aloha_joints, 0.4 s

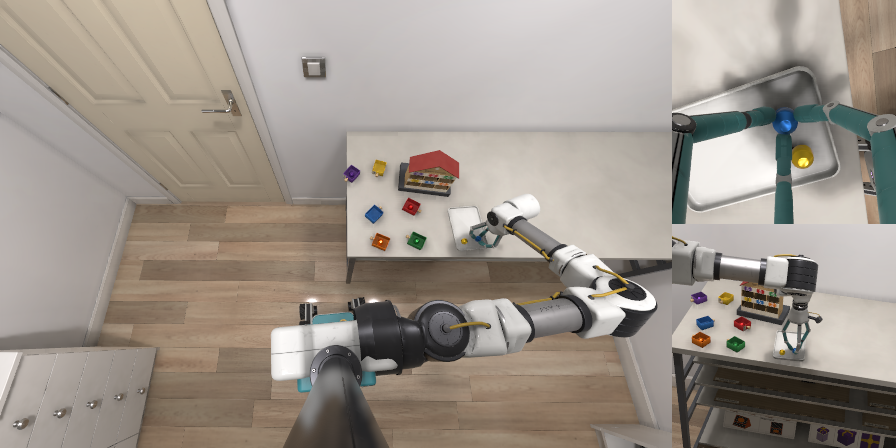R joints 87 92 -121 103 81 -57 -116, 348 -617 31, 0 0 -100, -65 76 0, 18, tips 0 -15 199, 14 8 199, -13 7 199. Torso joints 503. Base. Camera 30 -19 1152, 36 -3 -93, -9 -100 -1
[1.510, 1.599, -2.109, 1.803, 1.408, -0.987, -2.018, 0.10, 0.000, -0.015, 0.199, 0.014, 0.008, 0.199, -0.013, 0.007, 0.199, 0.503, 0.000, 0.000, 0.000]

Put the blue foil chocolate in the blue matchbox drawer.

[1.537, 1.549, -2.007, 1.998, 1.355, -1.147, -1.774, 0.02, 0.000, -0.008, 0.197, 0.006, 0.003, 0.196, -0.005, 0.002, 0.196, 0.503, 0.000, 0.000, 0.000]
